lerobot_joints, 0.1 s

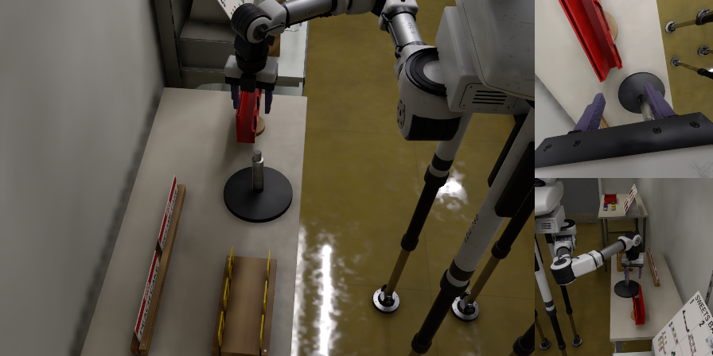R joints 86 95 -80 124 -80 95 -43, 599 -157 947, 0 1 -100, -99 14 0, 64. Torso joints 616. Base. Camera 508 808 1845, 4 -64 -77, -100 -6 1
{"j1.pos": 86.5, "j2.pos": 94.8, "j3.pos": -80.4, "j4.pos": 124.2, "j5.pos": -80.2, "j6.pos": 94.6, "j7.pos": -43.4, "grip.pos": 58, "t1.pos": 615.9, "forward.pos": 0.0, "left.pos": 0.0, "turn_left.pos": 0.0}

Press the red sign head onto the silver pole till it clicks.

{"j1.pos": 89.0, "j2.pos": 94.2, "j3.pos": -81.0, "j4.pos": 118.0, "j5.pos": -81.9, "j6.pos": 95.6, "j7.pos": -56.0, "grip.pos": 58, "t1.pos": 615.9, "forward.pos": 0.0, "left.pos": 0.0, "turn_left.pos": 0.0}
